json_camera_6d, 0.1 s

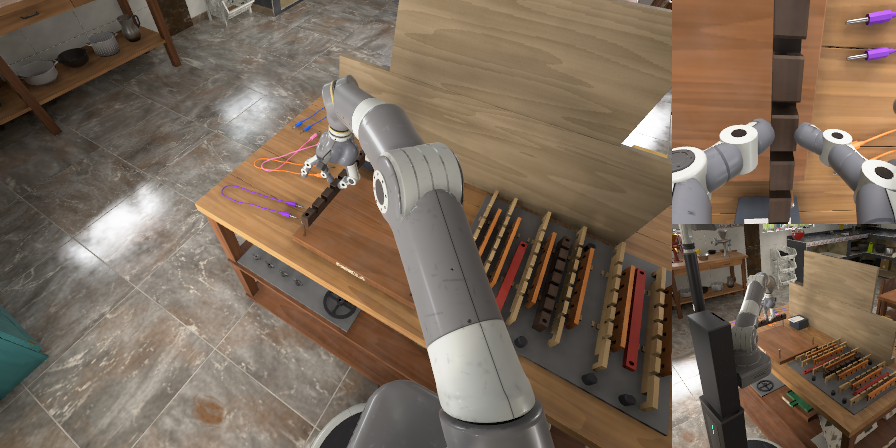R 1 -131 981, -6 56 83, -84 -48 27, 16, tips 0 -20 175, 30 95 176, 0 19 177, -30 103 174. Base. Camera 871, 0 -59 -81
{"arm": {"position": [0.001, -0.131, 0.981], "rotation": [-0.546, 0.676, -0.496, -0.836, -0.480, 0.267], "gripper": 0.016, "thumb": [0.000, -0.020, 0.175], "index": [0.030, 0.095, 0.176], "middle": [0.000, 0.019, 0.177], "ring": [-0.030, 0.103, 0.174]}, "base": [0.000, 0.000, 0.000]}

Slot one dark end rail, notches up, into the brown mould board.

{"arm": {"position": [-0.012, -0.136, 0.989], "rotation": [-0.545, 0.678, -0.493, -0.837, -0.475, 0.273], "gripper": 0.001, "thumb": [0.000, -0.003, 0.168], "index": [0.030, 0.094, 0.176], "middle": [0.000, -0.008, 0.165], "ring": [-0.030, 0.108, 0.170]}, "base": [0.000, 0.000, 0.000]}
